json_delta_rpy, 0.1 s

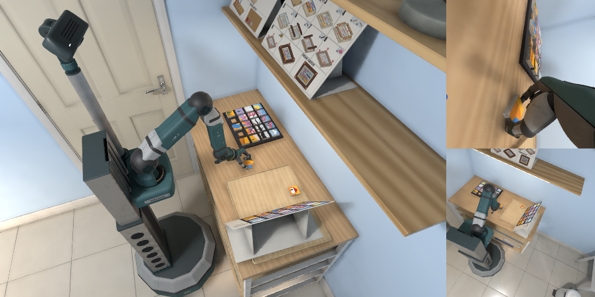R 570 53 15, 44 -42 -79, 69 73 0, 31, tips 15 15 124, 15 77 125, 7 44 74. Base. Camera 178 -784 1227, 19 62 -76, 93 -35 -6

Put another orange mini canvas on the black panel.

{"arm": {"position": {"x": 0.1, "y": 1.1, "z": -0.3}, "rotation": {"roll": 0.8, "pitch": 0.9, "yaw": -0.4}, "grip": 0.16}}
